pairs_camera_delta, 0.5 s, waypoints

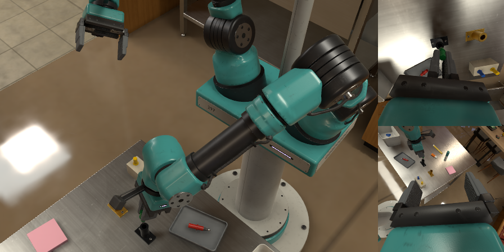R -215 -190 1090, 1 95 -31, -89 -14 -44, 94. L -99 206 1067, -25 72 65, -43 -68 59, 10. Camera 1043, 1 -66 -75

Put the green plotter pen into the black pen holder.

R: position x=+0 y=+0 z=+0 | L: position x=+1 y=+17 z=+15 grip=-10
